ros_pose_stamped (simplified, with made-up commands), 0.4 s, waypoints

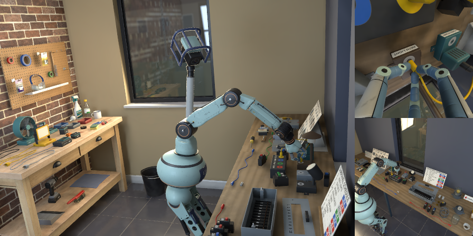R 672 67 69, 36 42 -84, 54 64 55, 12, tips 0 -16 147, 8 10 145, -10 9 145. Base. Camera 695 -1974 908, -35 90 -26, 94 34 -10
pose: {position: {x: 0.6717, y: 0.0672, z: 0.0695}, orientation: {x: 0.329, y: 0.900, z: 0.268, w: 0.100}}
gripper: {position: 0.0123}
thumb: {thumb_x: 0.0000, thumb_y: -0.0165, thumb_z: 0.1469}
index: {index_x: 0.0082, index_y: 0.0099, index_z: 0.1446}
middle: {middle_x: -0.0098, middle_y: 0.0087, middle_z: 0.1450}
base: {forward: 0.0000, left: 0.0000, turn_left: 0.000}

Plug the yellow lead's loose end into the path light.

pose: {position: {x: 0.6703, y: 0.0661, z: 0.0499}, orientation: {x: 0.330, y: 0.906, z: 0.249, w: 0.092}}
gripper: {position: 0.0008}
thumb: {thumb_x: 0.0000, thumb_y: -0.0161, thumb_z: 0.1469}
index: {index_x: 0.0003, index_y: 0.0053, index_z: 0.1405}
middle: {middle_x: 0.0003, middle_y: 0.0033, middle_z: 0.1398}
